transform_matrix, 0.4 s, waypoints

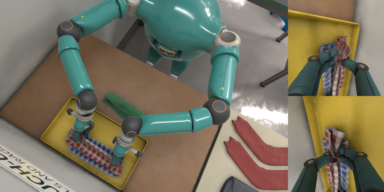R 728 -121 840, 54 -1 -84, -84 2 -54, 0, tips 0 -6 143, 12 7 144, -12 6 145. L 732 63 844, 55 -1 -83, 83 -2 55, 0, tips 0 10 145, 12 -3 146, -12 -3 146. Base. Camera 690 113 1669, -31 -10 -95, -49 87 7
right matrix: -0.020 -0.844 0.536 0.728 -1.000 0.020 -0.005 -0.121 -0.006 -0.536 -0.844 0.840; gripper: 0.000; thumb: 0.000 -0.006 0.143; index: 0.012 0.007 0.144; middle: -0.012 0.006 0.145
left matrix: 0.017 0.835 0.551 0.732 1.000 -0.016 -0.006 0.063 0.004 0.551 -0.835 0.844; gripper: 0.000; thumb: 0.000 0.010 0.145; index: 0.012 -0.003 0.146; middle: -0.012 -0.003 0.146
base: 0.000 0.000 0.000

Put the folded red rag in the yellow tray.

right matrix: -0.020 -0.892 0.452 0.725 -1.000 0.024 0.001 -0.121 -0.012 -0.451 -0.892 0.840; thumb: 0.000 -0.008 0.144; index: 0.012 0.009 0.145; middle: -0.012 0.009 0.146
left matrix: 0.017 0.886 0.464 0.728 1.000 -0.015 -0.006 0.064 0.001 0.464 -0.886 0.843; gripper: 0.007; thumb: 0.000 0.012 0.145; index: 0.012 -0.012 0.146; middle: -0.012 -0.013 0.146
